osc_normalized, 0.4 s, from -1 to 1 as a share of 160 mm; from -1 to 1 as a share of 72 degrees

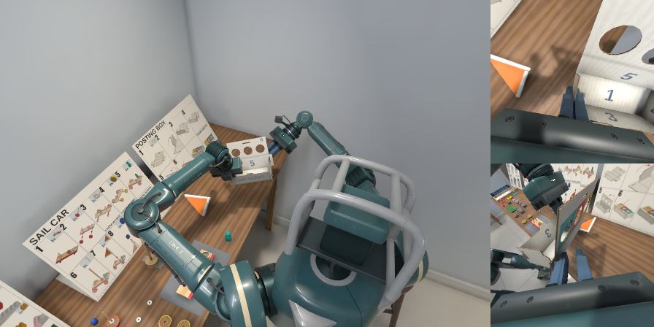R 559 -38 976, -17 81 -56, 98 17 -4, 16. L 526 104 932, 25 -30 -92, -31 -93 21, 1. Base. Camera -194 277 1730, 68 -21 -70, -29 -96 0

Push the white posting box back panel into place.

[-0.150, 0.070, 0.002, 0.006, -0.003, 0.000, 0.71, 0.000, 0.000, 0.000, 0.000, 0.000, 0.000, 1.00, 0.000, 0.000, 0.000]
